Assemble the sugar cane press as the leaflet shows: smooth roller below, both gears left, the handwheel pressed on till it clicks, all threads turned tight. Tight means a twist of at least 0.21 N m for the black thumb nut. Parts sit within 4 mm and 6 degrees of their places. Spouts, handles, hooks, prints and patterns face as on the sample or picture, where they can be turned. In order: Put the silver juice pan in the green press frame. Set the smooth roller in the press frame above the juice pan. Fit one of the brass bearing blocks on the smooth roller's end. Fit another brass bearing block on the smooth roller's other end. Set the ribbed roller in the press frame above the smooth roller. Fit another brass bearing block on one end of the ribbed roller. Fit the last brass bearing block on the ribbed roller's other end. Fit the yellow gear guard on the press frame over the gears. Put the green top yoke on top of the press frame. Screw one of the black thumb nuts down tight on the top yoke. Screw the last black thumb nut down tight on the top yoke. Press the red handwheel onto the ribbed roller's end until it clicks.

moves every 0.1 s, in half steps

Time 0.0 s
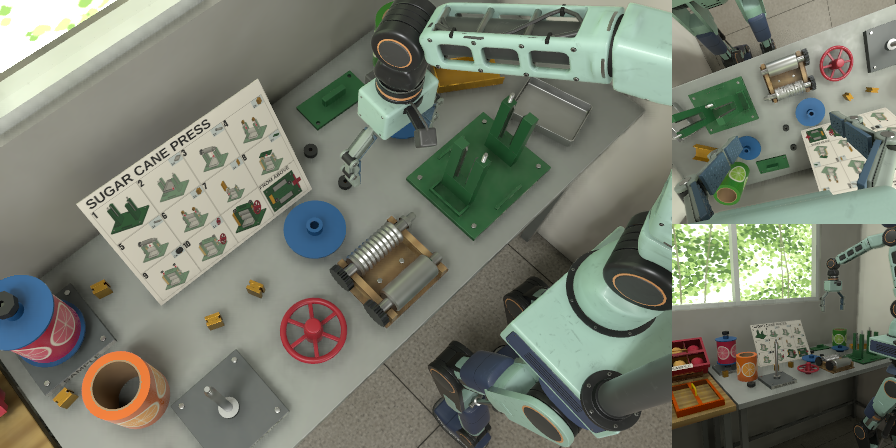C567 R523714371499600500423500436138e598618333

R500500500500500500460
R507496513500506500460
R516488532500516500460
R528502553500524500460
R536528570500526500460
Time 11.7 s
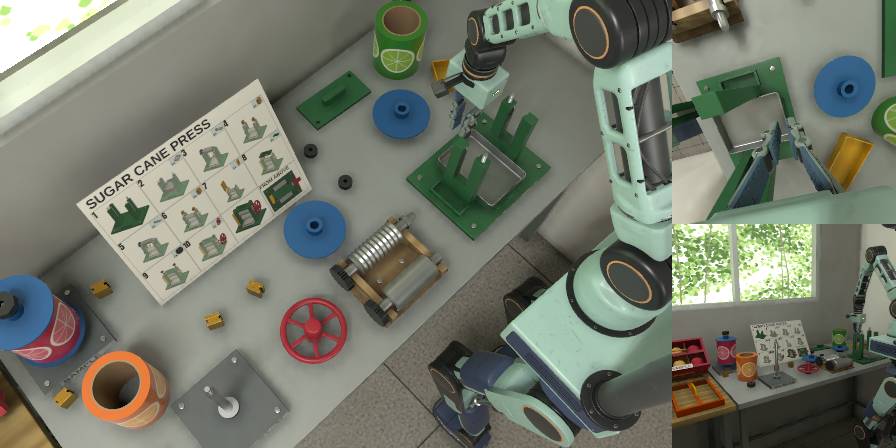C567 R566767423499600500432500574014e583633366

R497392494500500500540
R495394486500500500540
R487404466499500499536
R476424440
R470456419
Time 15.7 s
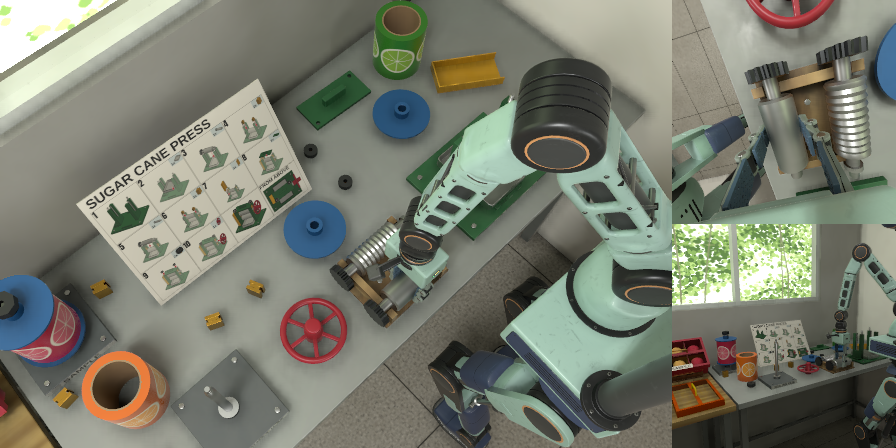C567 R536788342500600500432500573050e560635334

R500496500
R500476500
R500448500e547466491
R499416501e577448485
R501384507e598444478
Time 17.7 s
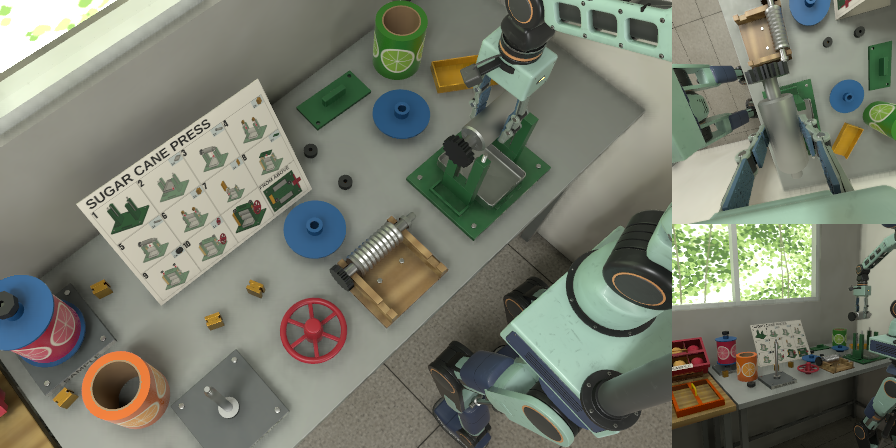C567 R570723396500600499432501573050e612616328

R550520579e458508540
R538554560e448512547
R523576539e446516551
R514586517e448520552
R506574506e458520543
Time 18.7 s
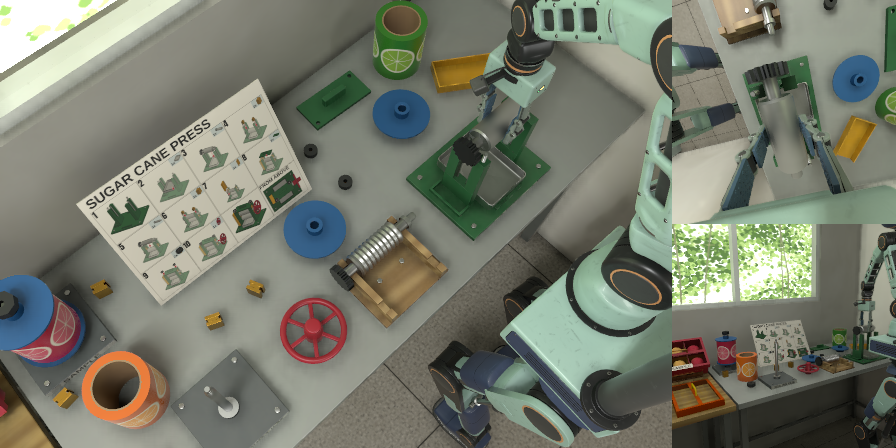C567 R578748408501600500432500573050e595620344

R500496497500500500500
R500506497
R500508497500500497500
R500504500
R501508499
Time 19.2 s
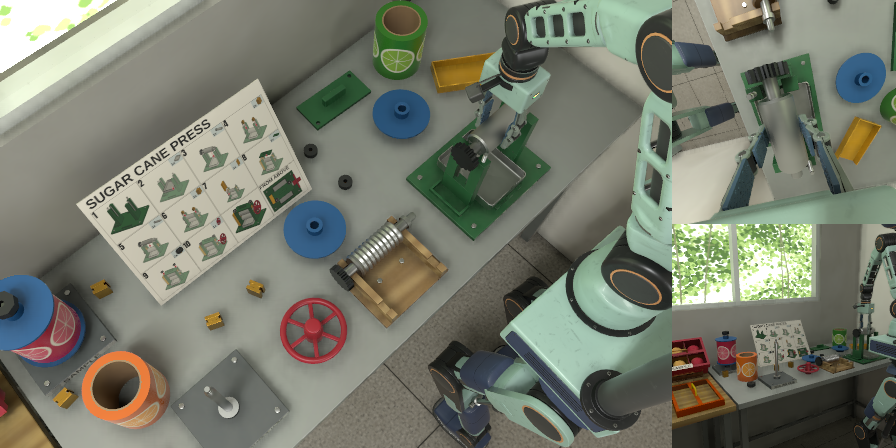C567 R578753408502600500432501573050e592622346

R501516499
R501532499
R500542500
R500548500
R500548500
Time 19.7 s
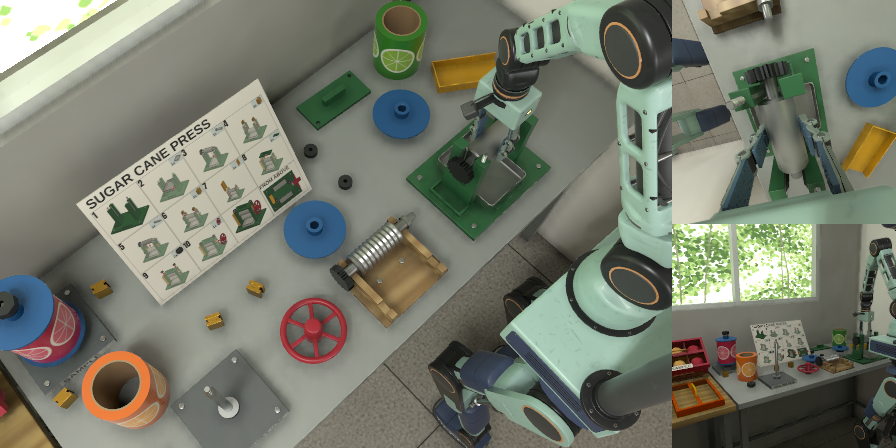C567 R578765408502600500432501573050e586626354

R500548500
R500546500500498503500
R501534499
R501518499
R500506500
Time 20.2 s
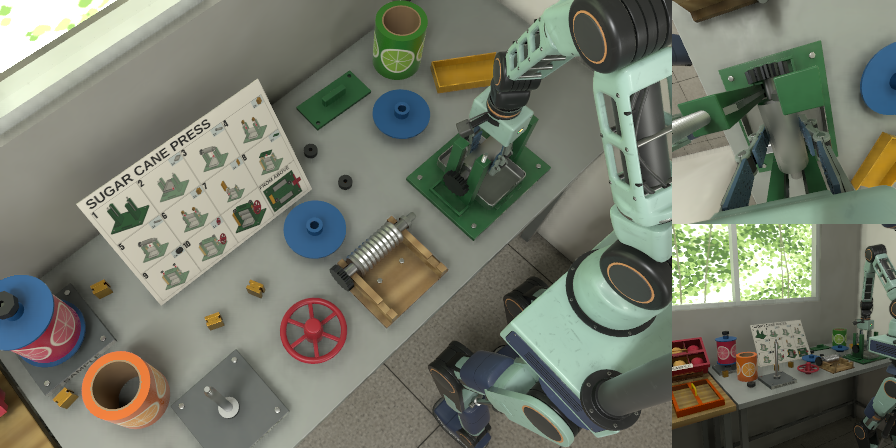C567 R578780408501600500431501573050e582633365

R500498500
R500494500
hold
hold
R500488500500500500500
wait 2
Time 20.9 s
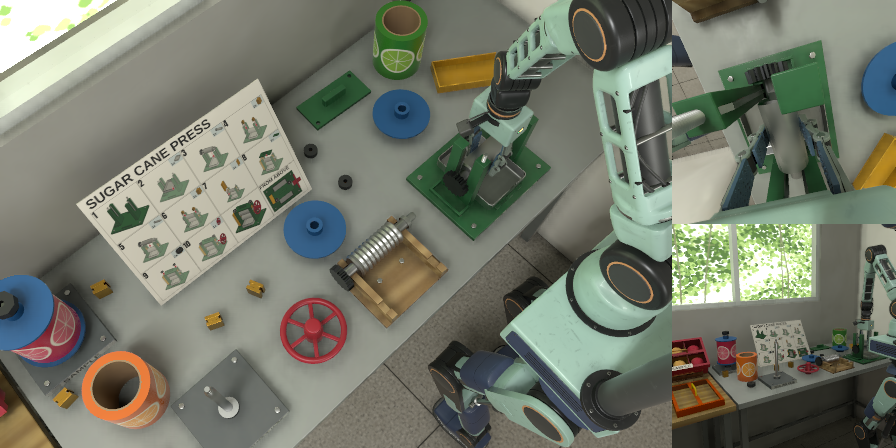C567 R578780408501600499432501573050e582634366

hold
R500500500500500500514
hold
hold
hold
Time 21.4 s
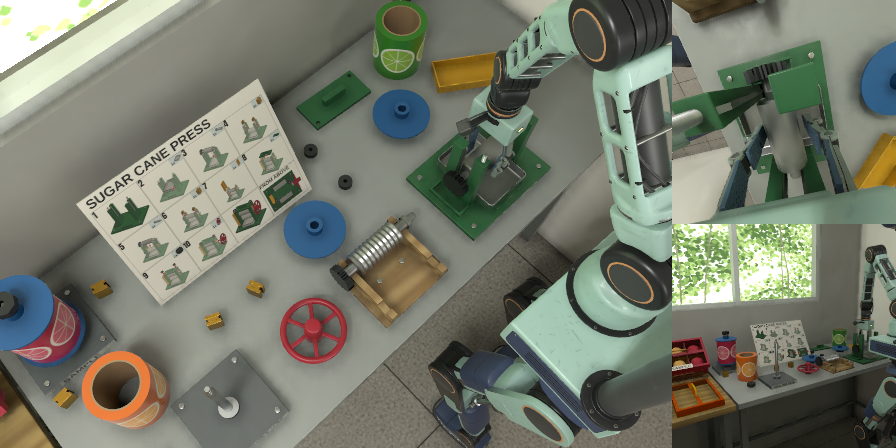C567 R578780409501600500432501573064e582634366

R502490496501500499500
R500460497
R500432497501502499500
R501414499500506500500
R500404500499510499500
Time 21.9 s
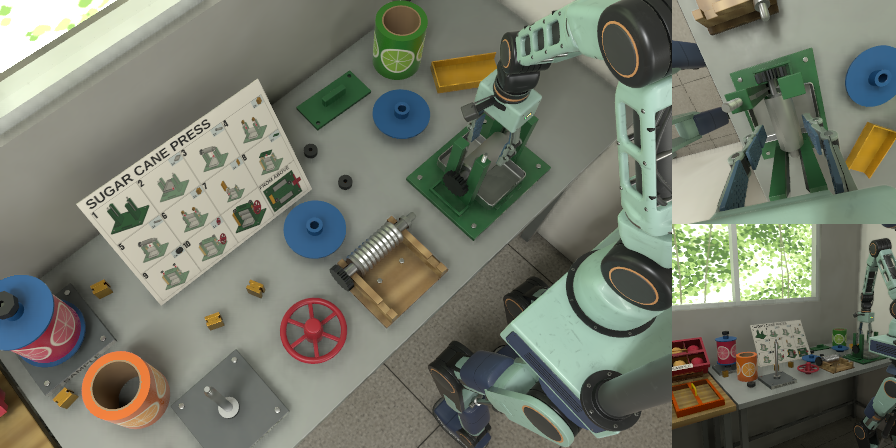C567 R578764408501600501434500575064e586627355

R497396500499516499500
R490394496500520500470
R478400488500524500500
R461410479499528499500
R437432466499530499500
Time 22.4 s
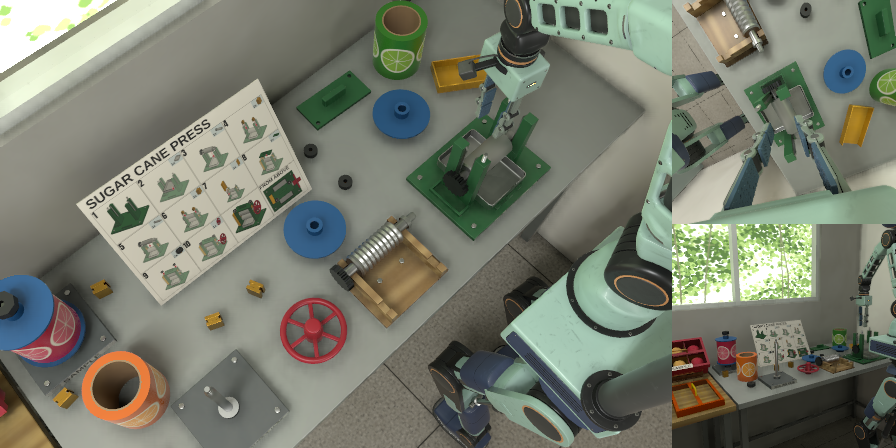C567 R572737404501600500452500588034e598618338

R419460456499530499500
R409492448500528500500
R407514448500526500500
R409528448500522500500
R411536450500520500500
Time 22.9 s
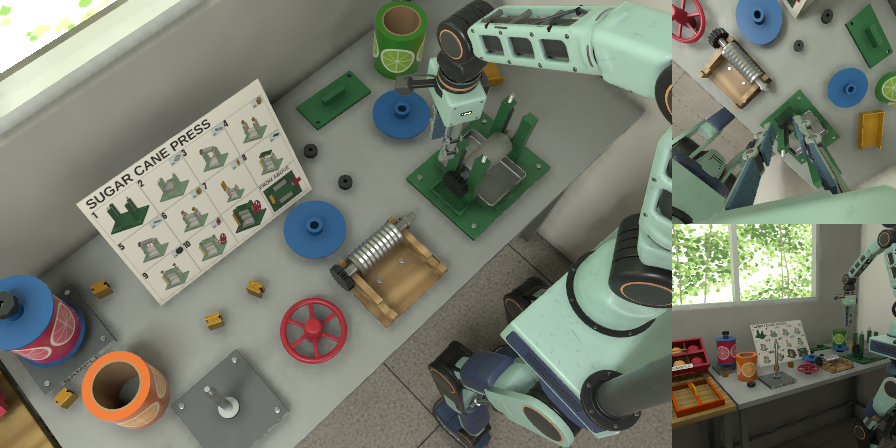C567 R547738390502600500474500597034e593619334

R415538451499518501500
R411538450500518503500
R412538448500520503500
R414536450501520501500
R414538450501518501500
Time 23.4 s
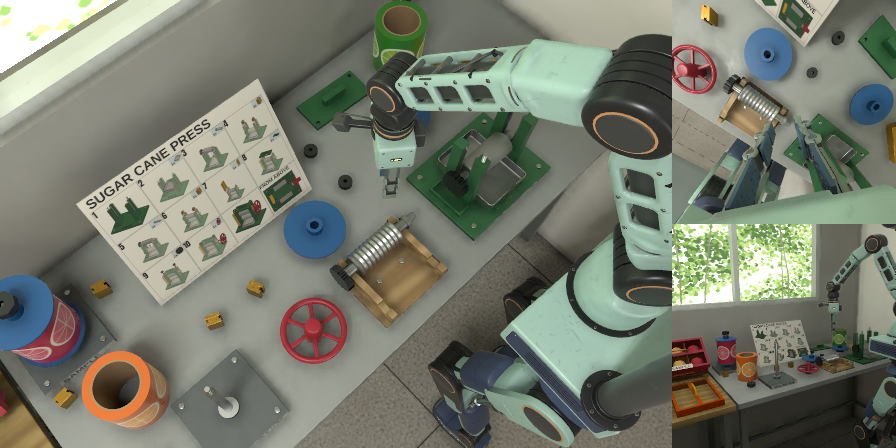C567 R523749377502600500492500600034e577624333

R412538451500518503500
R412538451500518503500
R415536451499518501500
R414536450499518501500
R412538451501520501500
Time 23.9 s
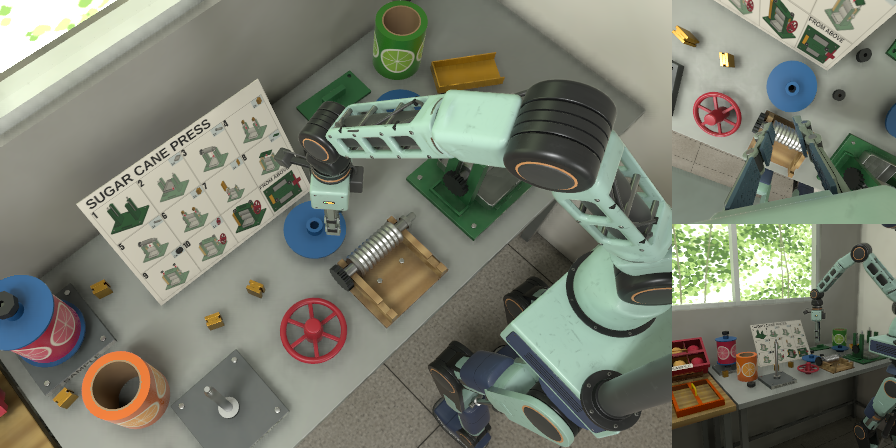C567 R498759363501600500510500599034e559635328

R412538451501520501500
R415538451500518503500
R413538453500518503500e443560463
R413538453501518501500e442572445
R412538451501518501500e444582438
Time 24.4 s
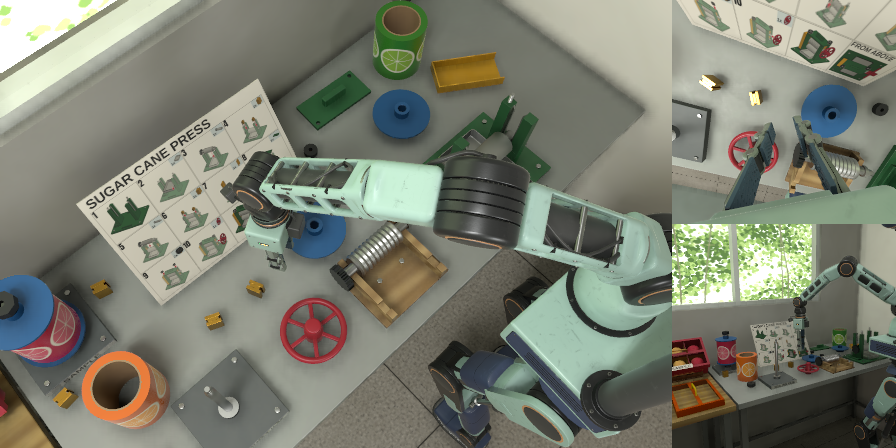C567 R474770349501600500528500596034e542652318

R419540456500518503500e451586442
R434546463500518503500e460586449
R455544476500514503500e471574458
R479524490500508503500e487540474
hold
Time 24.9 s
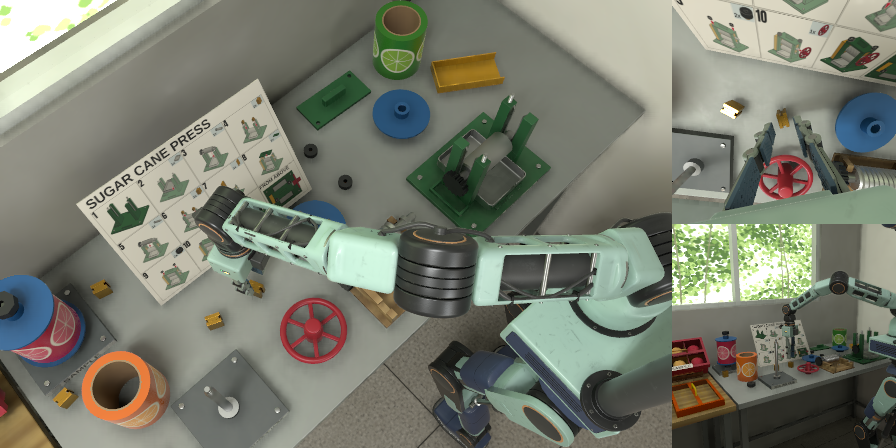C567 R461779341501600500539500592034e532672306

hold
hold
R500522497
R499542496
R500548497
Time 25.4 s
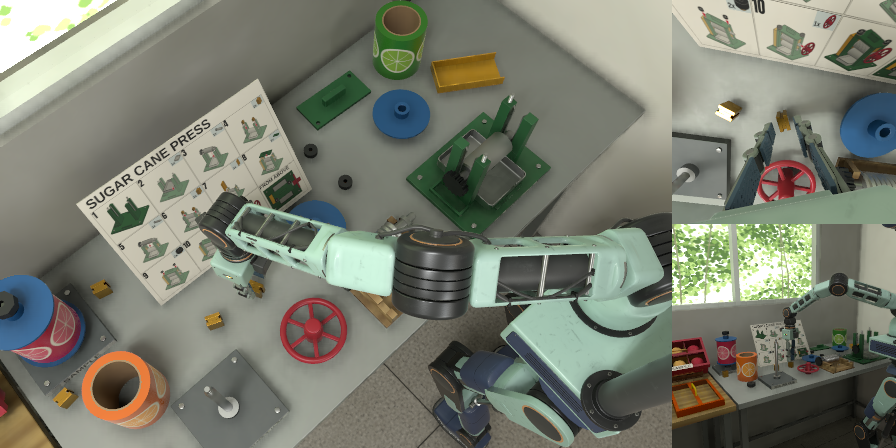C567 R461785341500600500540500592034e531675306

R500540500
R500526500
R500512500
hold
hold
hold
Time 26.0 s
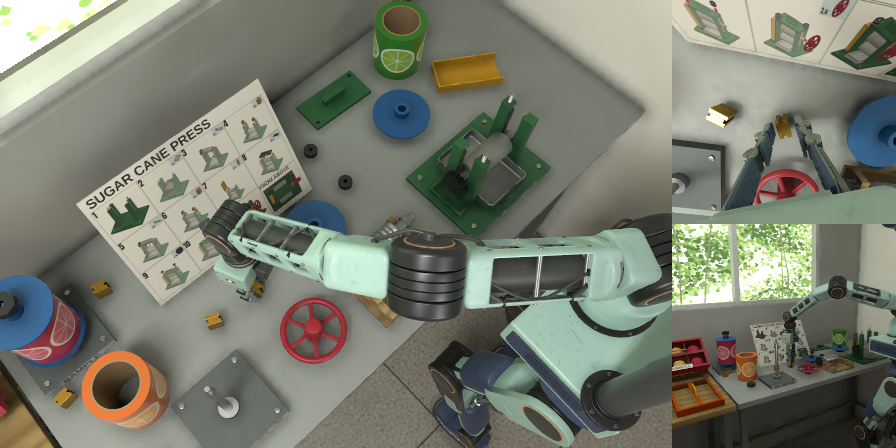C567 R461790341500600500540500592034e530678306

R500500500500500500475
hold
hold
hold
hold
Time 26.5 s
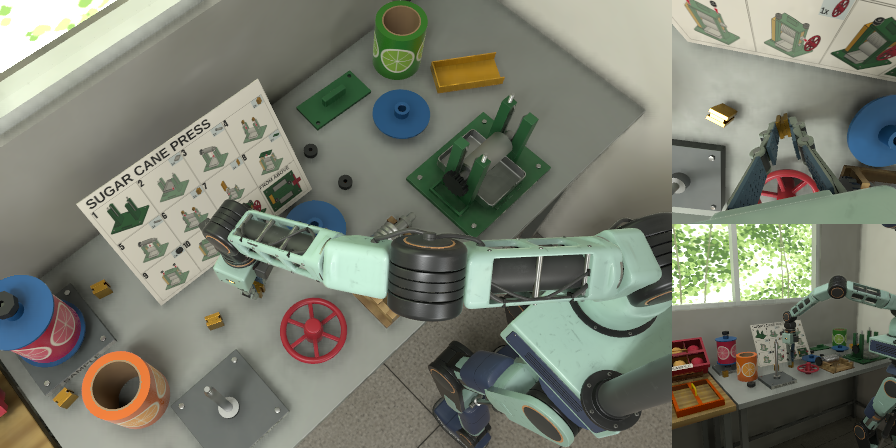C567 R461790341500600500540500592019e530678306

hold
hold
hold
R504484502
R511454506500502500500
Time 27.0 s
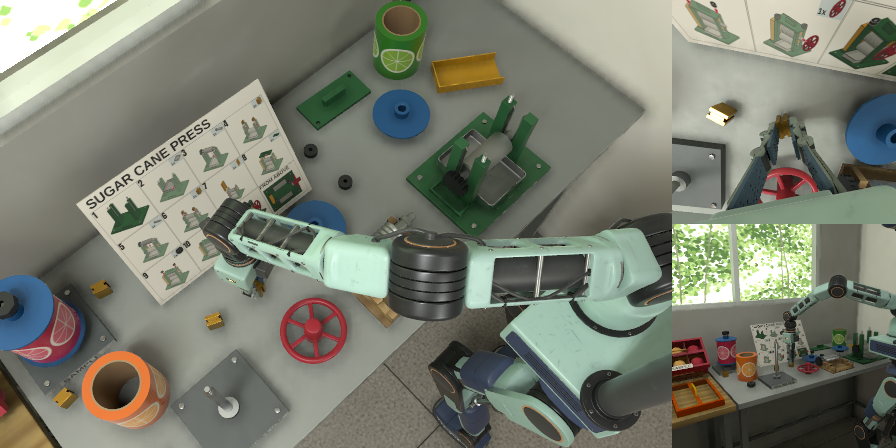C567 R462787341500600500540500592019e530677306

R534436518500506500500
R563442534500508500500
R581456544500510500500
R585460546501510499500
R588462546500510497500
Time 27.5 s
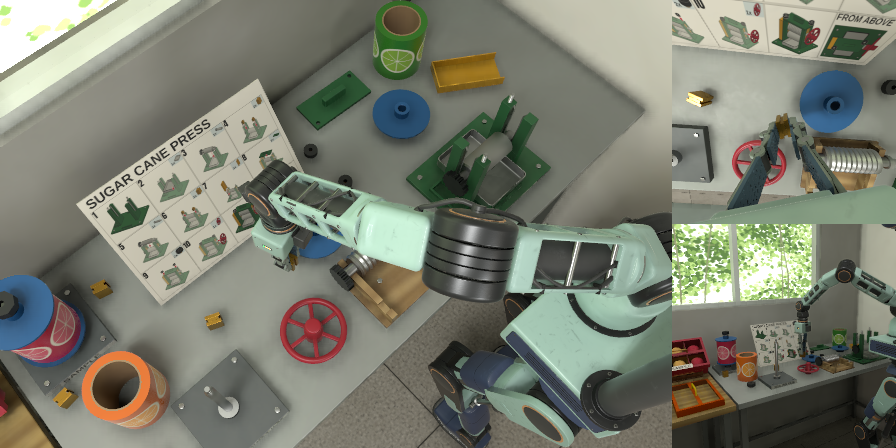C567 R481774352499600500547500588019e539658306

R588462546500508497500
R589462550500508497500
R587462547500510497500
R587462547501510499500e538456511
R588462546500510500500
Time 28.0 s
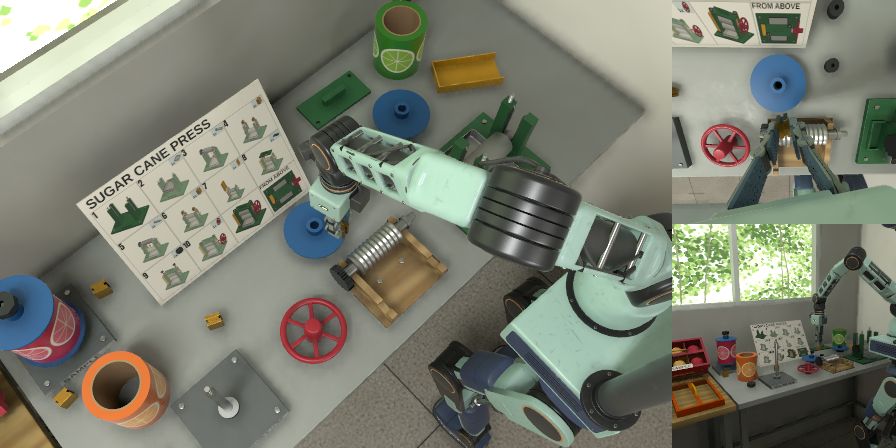C567 R506764365499600500555500583019e550643310

R587462545500508500500
R588462549500508497500
R588462549500510497500
R585462546500510497500
R587462547501510499500
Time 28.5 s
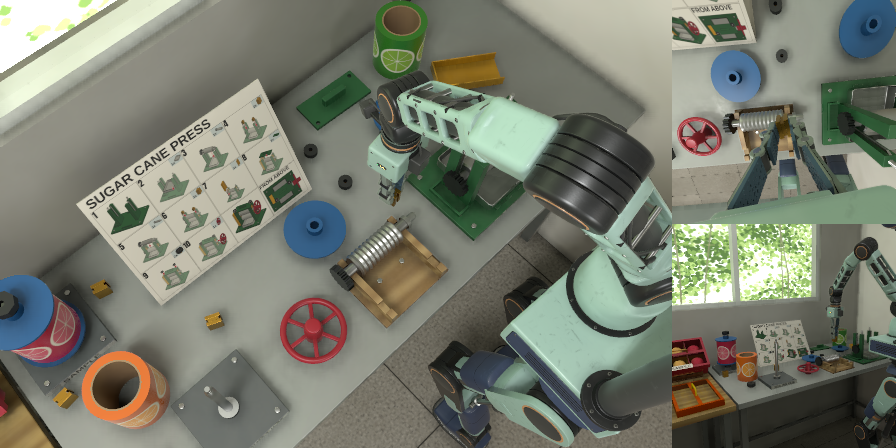C567 R530754377500600500562500578019e563632316

R588462549501510499500
R588462549500510500500
R587462547499508499500
R587462547500508497500
R587462547501510499500
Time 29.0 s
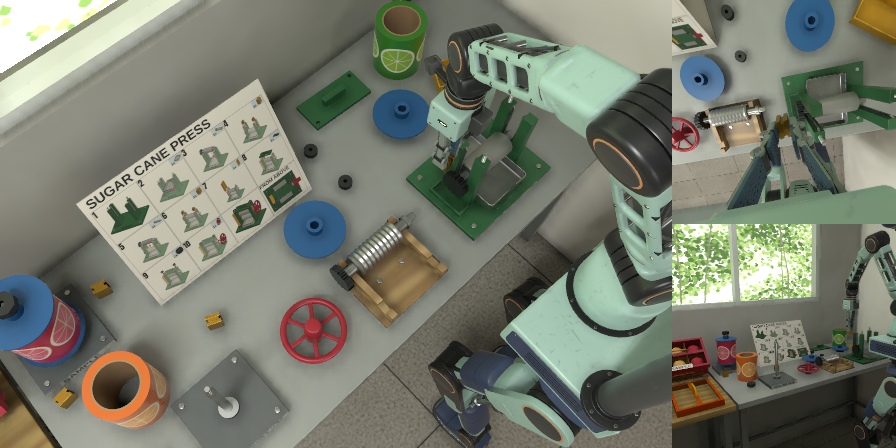C567 R554744391500600500569500572019e577624323

R578474544501510499500
R566494537500508497500
R543504525500506497500
R518504510
hold
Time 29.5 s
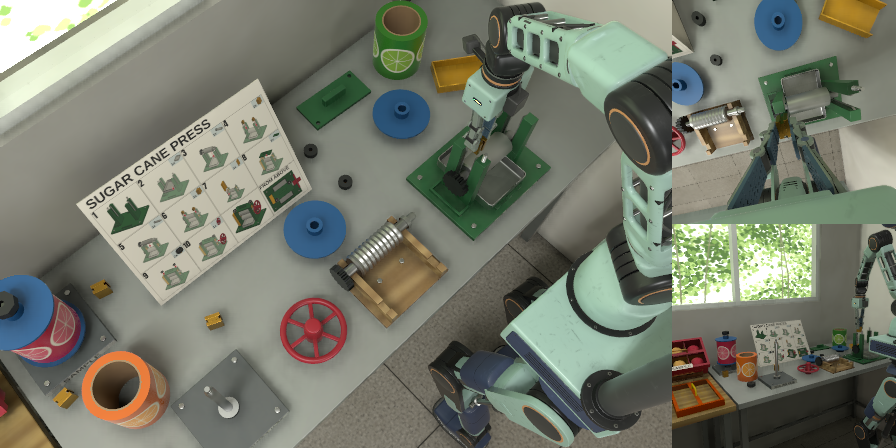C567 R567743397500600500573500568019e581622327

hold
hold
R500500500
R499504496500500503500
R499508496
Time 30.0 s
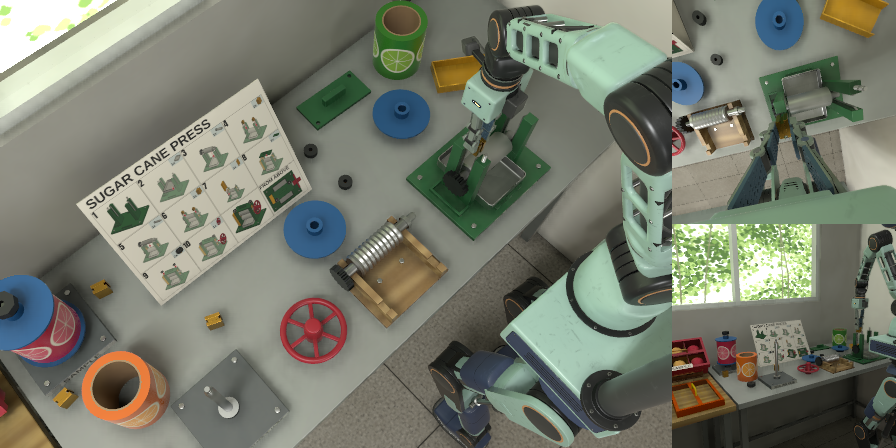C567 R566744397499600500573500568019e581622327

R499508499
R500510500
R500510500
R500510500
R500498500
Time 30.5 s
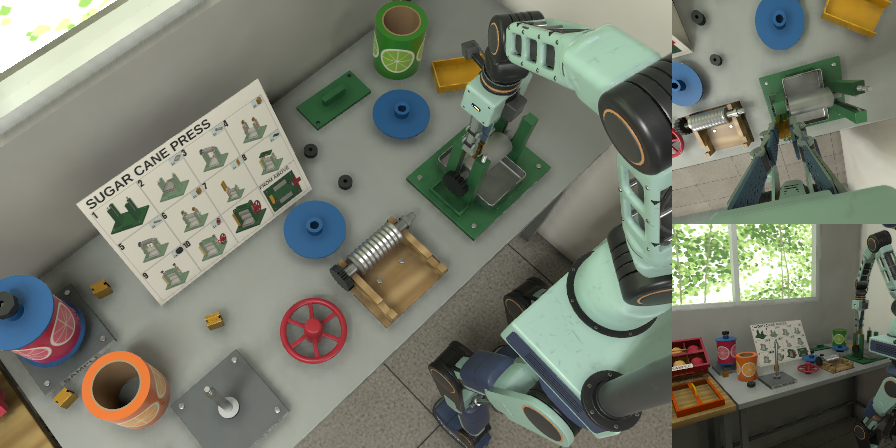C567 R566745397499600500573500568019e580623328

hold
hold
hold
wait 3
R500498497
hold
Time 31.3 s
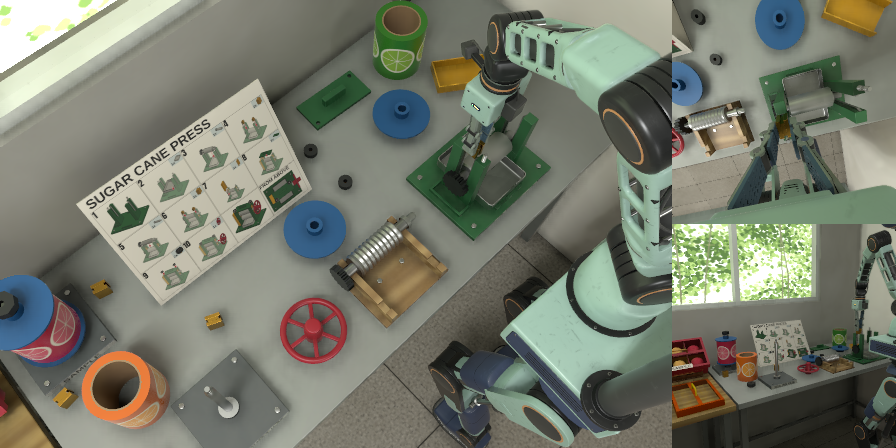C567 R566745397499600500573500568019e580622328

R501500499
R501504499
R500506500
R500508500
R500510500
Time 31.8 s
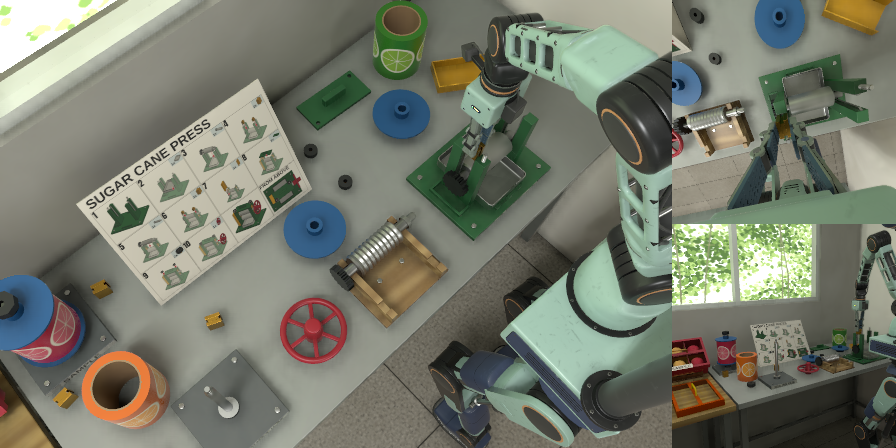C567 R566746396499600500573501568019e579623328

R500498500
hold
hold
hold
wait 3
R499498501
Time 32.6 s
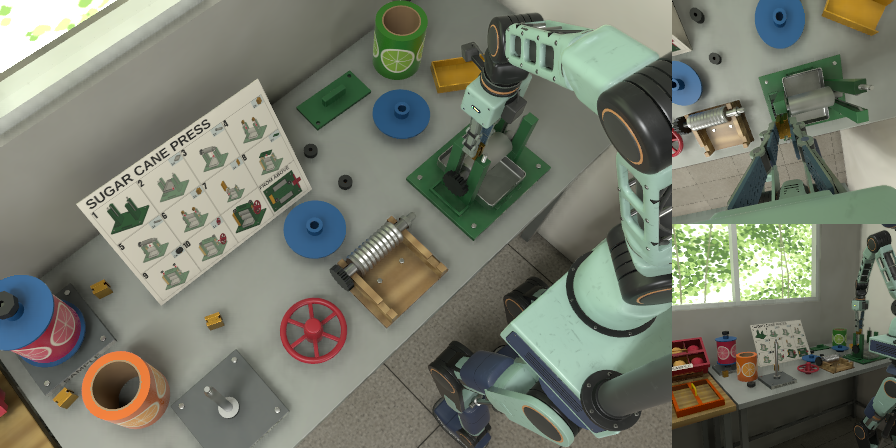C567 R566746396499600500573500568019e580623328

hold
R499502501
R501506501501500501500
R500498500500500500500
R499498501
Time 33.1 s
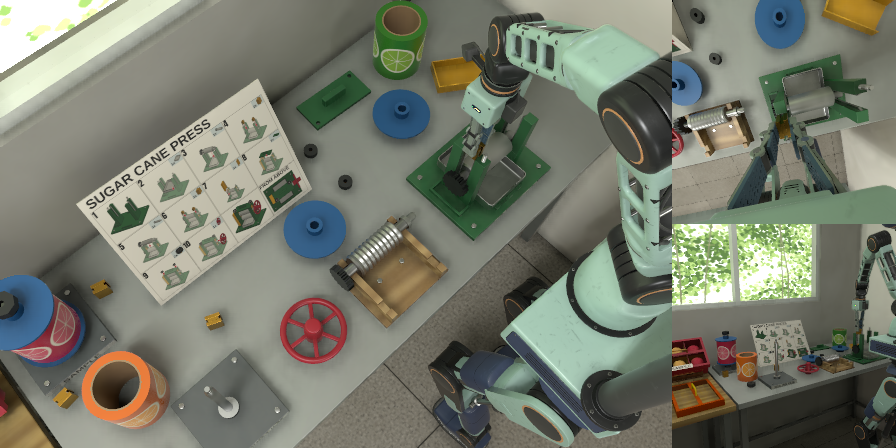C567 R566746396499600500573501568019e580623328

R499500501500500500500
R500500500
hold
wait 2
R500498500
R501498501
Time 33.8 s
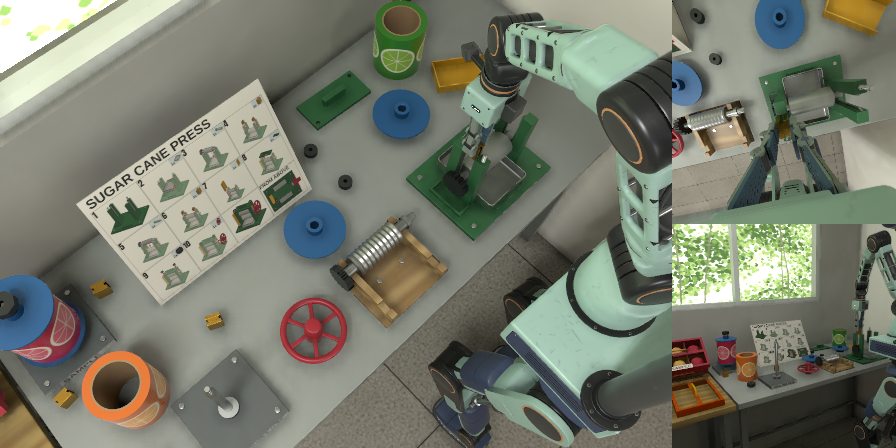C567 R566746397499600500573501568019e579623328

hold
R500502500
R500508500
R500510500
R500508500
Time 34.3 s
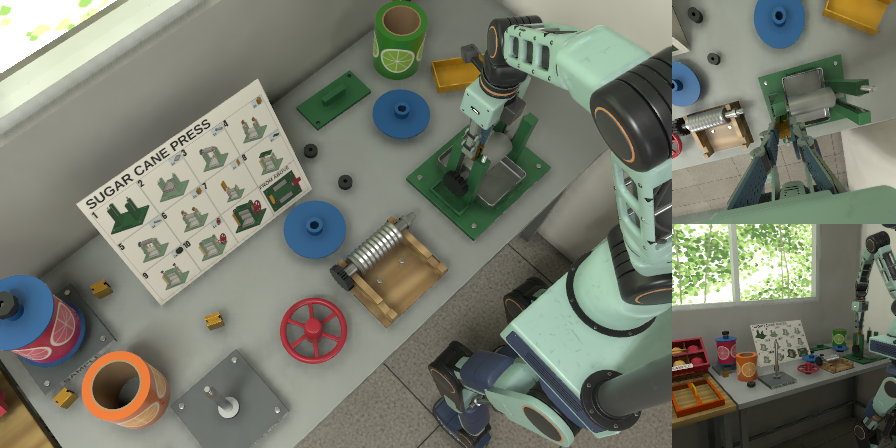C567 R566748397499600500573501568019e578623329

R500504500
R500502500
hold
hold
R500502500
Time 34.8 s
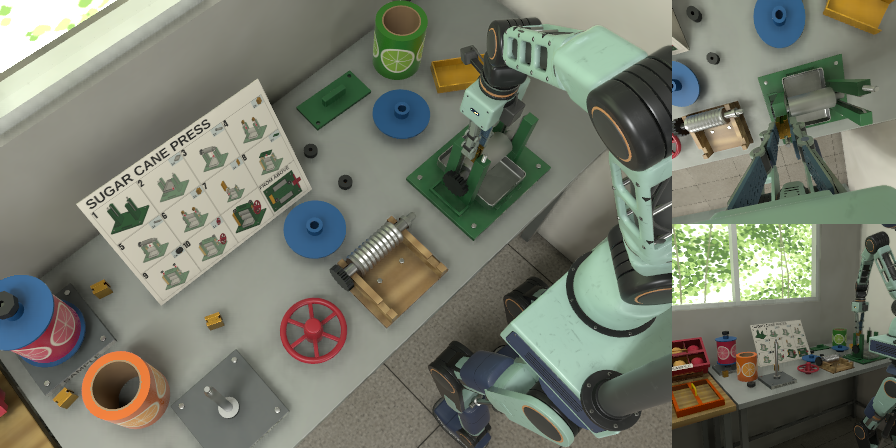C567 R566749397499600500573501568019e578624329

R500522500
R500546500
R500558500
R500560500
R500554500
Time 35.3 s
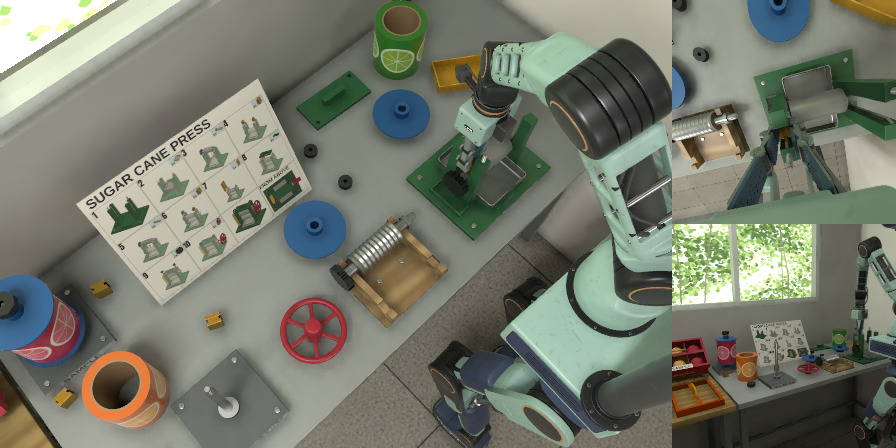C567 R566762397499600500573501568019e570628335

R500546500
R500530500
R500518500
R500508500
R500502500
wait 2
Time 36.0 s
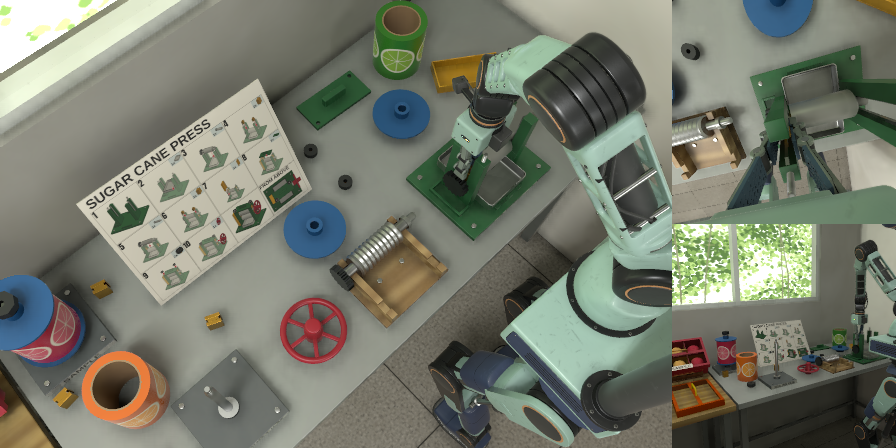C567 R566769397499600500573500568019e566632340

R500498500
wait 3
R500500500500500500510
R500500500500500500509
hold
hold
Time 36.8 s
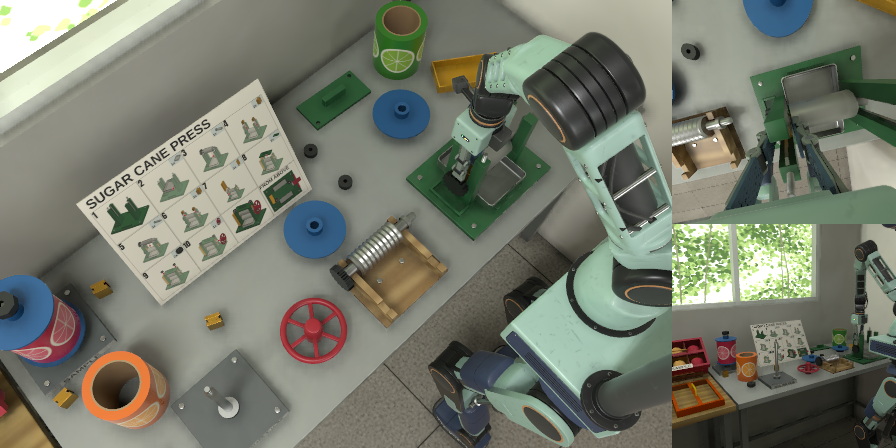C567 R566769397499600500573501568028e566632340

R500488500
R500458500
R500430500
R499418499
R490418496500496500500
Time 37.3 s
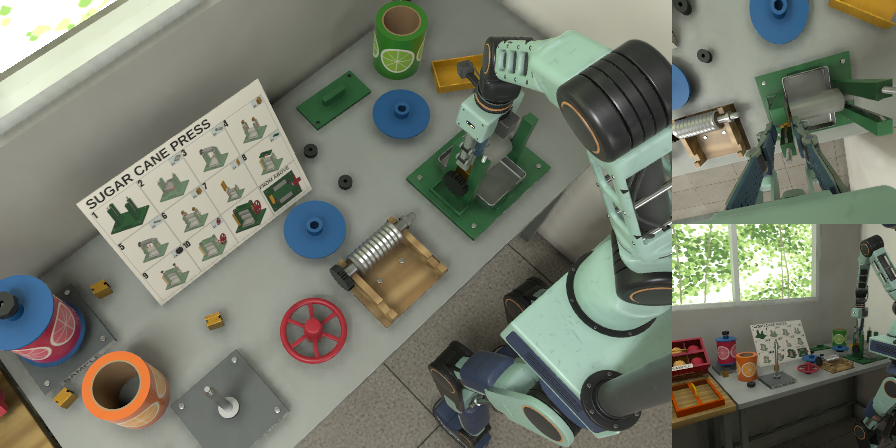C567 R566755397499600500573501568028e573626332

R471434484500488500500
R447458470500480500506
R423490457499476499500
R411516450499476499500
R408526447500476500500
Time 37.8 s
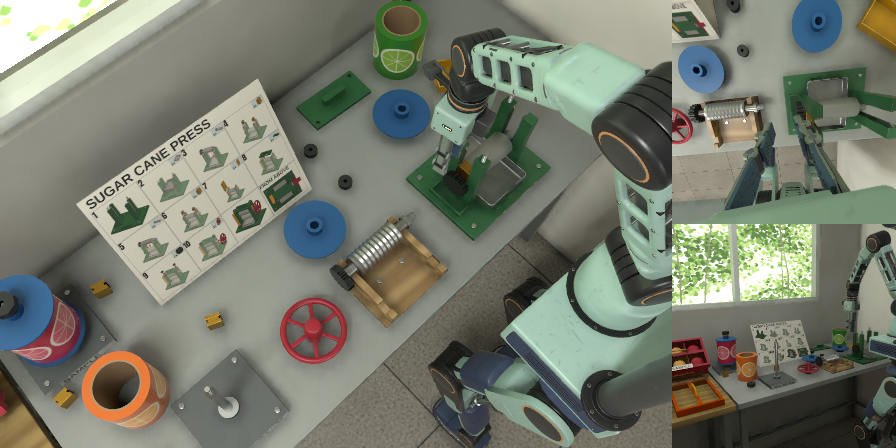C567 R550747388499600500560500580034e577624324

R407524445500476500500
R407524445500476500500
R407524445499476501500
R407524445499476501500
R408524447500476503500
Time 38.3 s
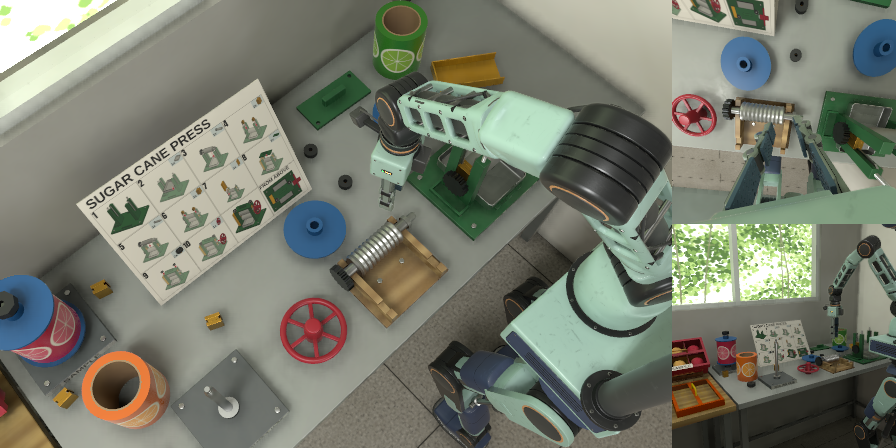C567 R525754373500600500540500592034e565630317

R407526445500476503500
R408524447499476501500
R409524448499476501500
R408524447500476503500
R407524448501476501500
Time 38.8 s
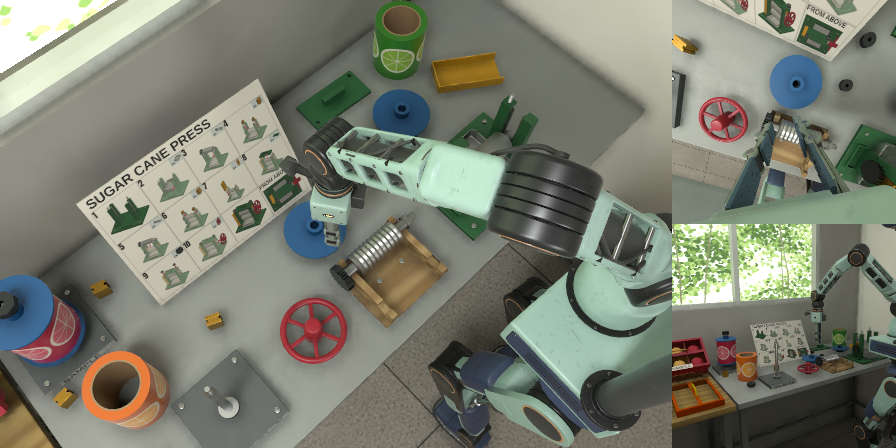C567 R499761358500600500517500598034e553640311

R409524448500478500500
R405524447499478501500
R407524448499476501500
R409524448500476503500
R408524447500476503500
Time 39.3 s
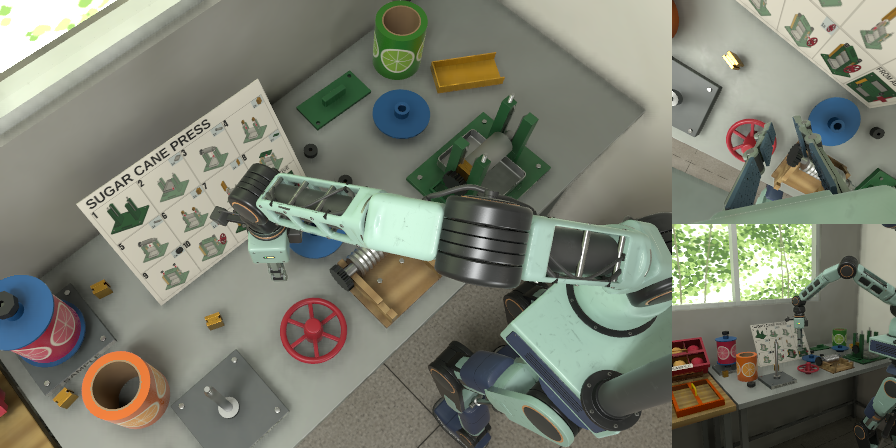C567 R473767343501600500495500600034e541655308

R408524447499476501500
R408524450499478501500
R405524450500478503500
R413528453500478503500
R427538461499478501500
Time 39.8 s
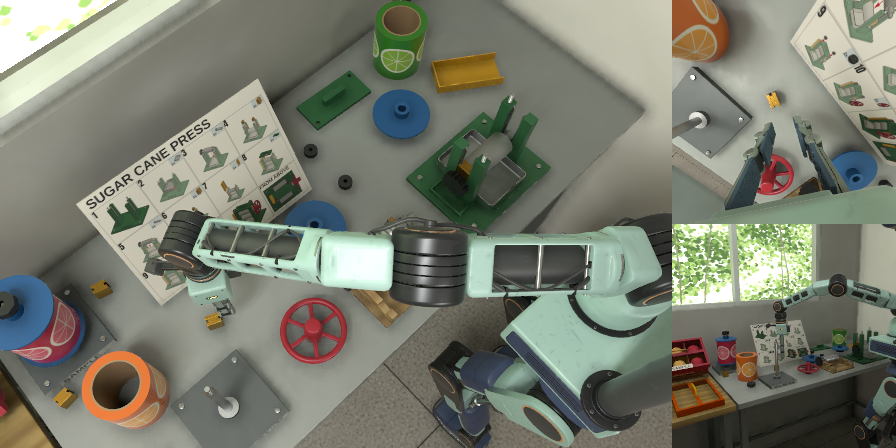C567 R448774328501600501473500596034e529678310

R450538473499482501500
R476522489498490504500
hold
hold
R499500499500500500500
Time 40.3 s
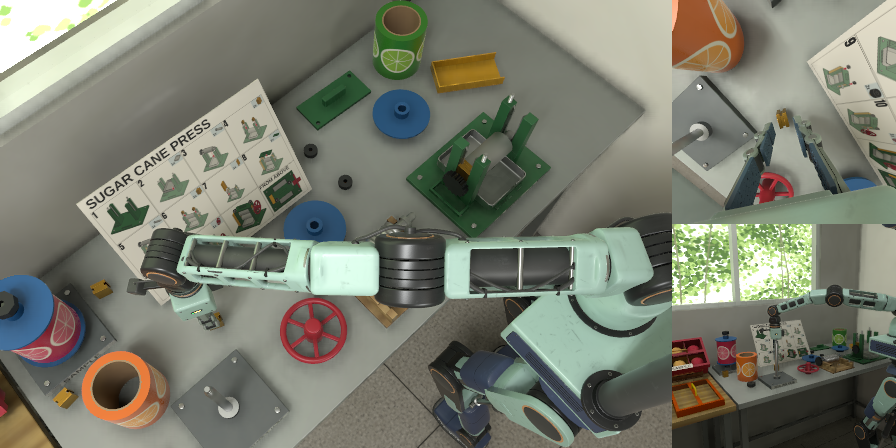C567 R442779325500600500465500594034e526689313

hold
hold
R501520501
R504542499
R504550499
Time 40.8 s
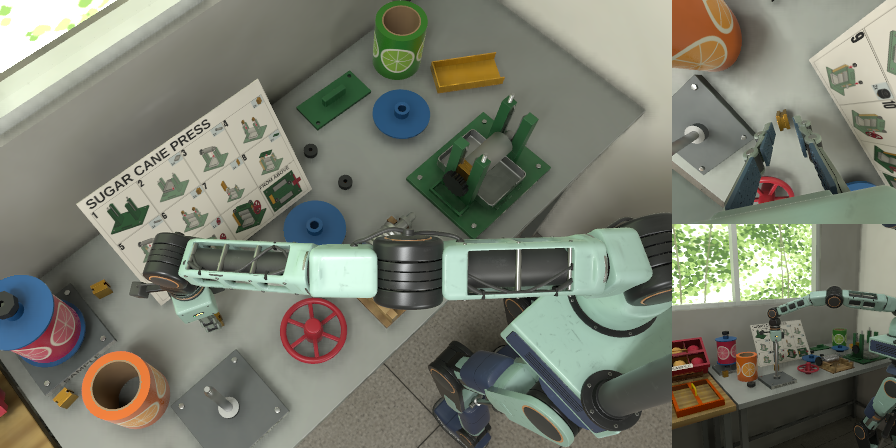C567 R442784325500600500465500594034e526691313

R501540499
R500526500
R499510501
R500502500
R500502500500500500476
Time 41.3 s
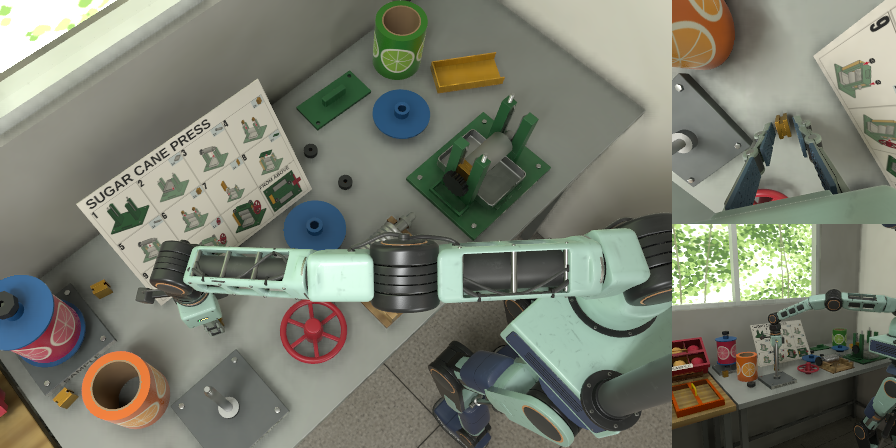C567 R442790325500600500465500594034e525695313

hold
hold
hold
hold
hold
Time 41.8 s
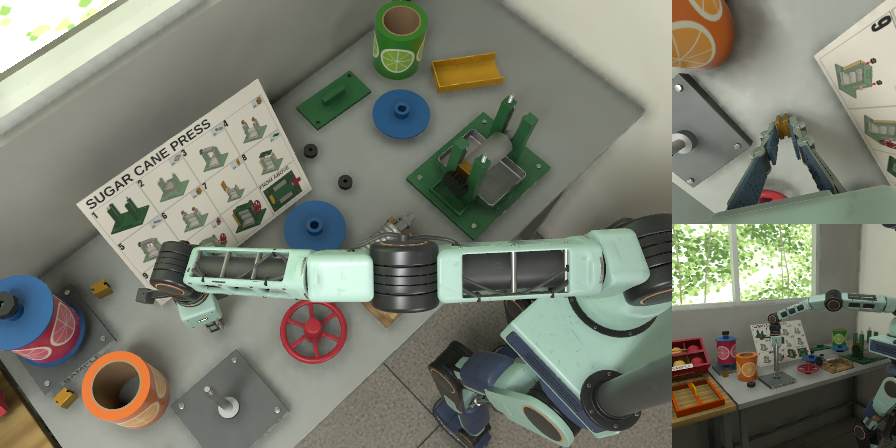C567 R442790324500600500465500594019e525695313

R501494501
R511466506500504500500
R522438515500510500500e516432479
R549432531500514500500
R574450549500516500500
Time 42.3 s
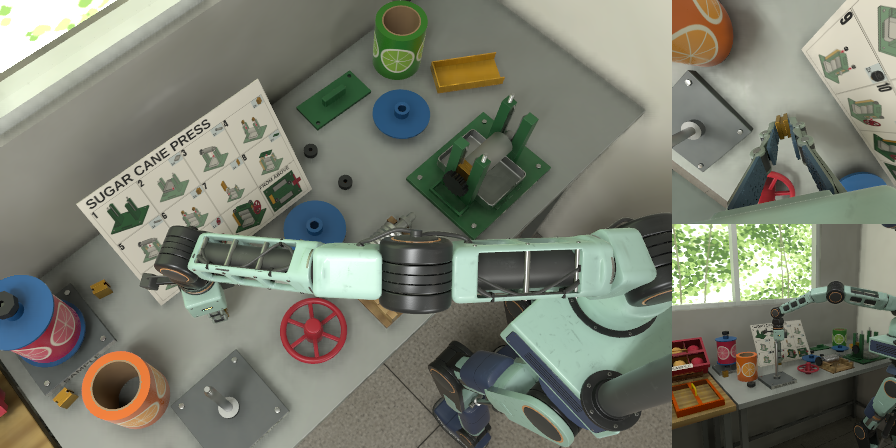C567 R448780328500600500471500596019e529681309

R589460556500518500500
R593460558500518497500
R591462557502518496500
R588462557500518497500
R588462557501518499500
